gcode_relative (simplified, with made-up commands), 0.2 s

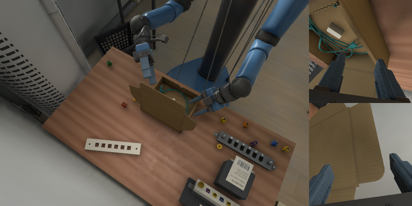R 573 -62 283, 65 72 -24, 32 3 95, 94. L 493 125 102, 43 -49 -76, 52 82 -23, 49. Base. Camera 875 191 944, -32 -25 -92, -60 80 -1

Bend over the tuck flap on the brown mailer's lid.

T1 G91 G1 X18.7 Y25.2 Z-4.0
T2 G91 G1 X0.1 Y13.6 Z-15.7 A-2.1 B0.5 C2.7 S49.2
